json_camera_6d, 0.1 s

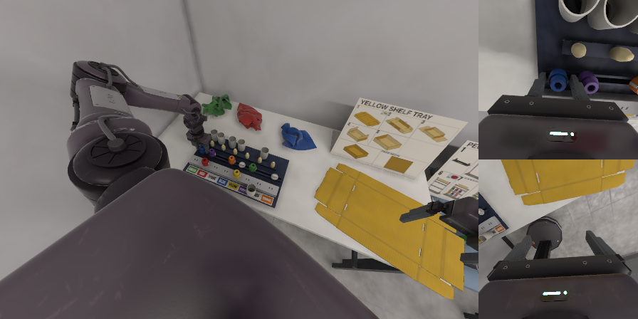R 449 176 364, 0 54 84, 72 58 -38, 110. L -198 -56 864, 0 54 84, 92 33 -21, 48. Base. Head 44 57. Camera 1542, 0 -54 -84
{"right": {"position": [0.449, 0.176, 0.364], "rotation": [0.694, -0.605, 0.391, 0.720, 0.582, -0.378], "gripper": 0.110}, "left": {"position": [-0.198, -0.056, 0.864], "rotation": [0.392, -0.772, 0.500, 0.920, 0.329, -0.214], "gripper": 0.048}, "base": [0.000, 0.000, 0.000], "head": [0.766, 0.994]}

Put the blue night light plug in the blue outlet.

{"right": {"position": [0.449, 0.176, 0.364], "rotation": [0.693, -0.604, 0.392, 0.721, 0.582, -0.377], "gripper": 0.110}, "left": {"position": [-0.198, -0.056, 0.864], "rotation": [0.392, -0.772, 0.501, 0.920, 0.329, -0.214], "gripper": 0.008}, "base": [0.000, 0.000, 0.000], "head": [0.764, 0.994]}
